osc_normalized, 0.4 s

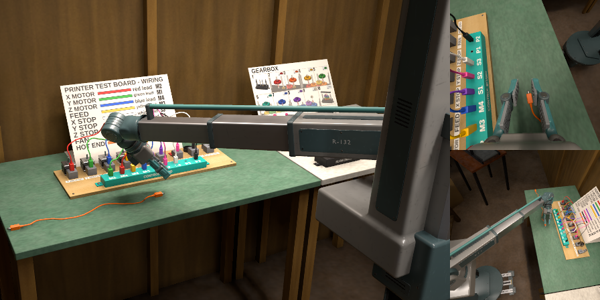R 732 366 886, -8 -66 -74, -98 18 -6, 24. Base. Camera -798 1046 1691, 79 -47 -40, -49 -87 4

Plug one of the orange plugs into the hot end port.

[-0.004, 0.133, -0.050, -0.242, 0.080, 0.212, 0.49, 0.000, 0.000, 0.000]
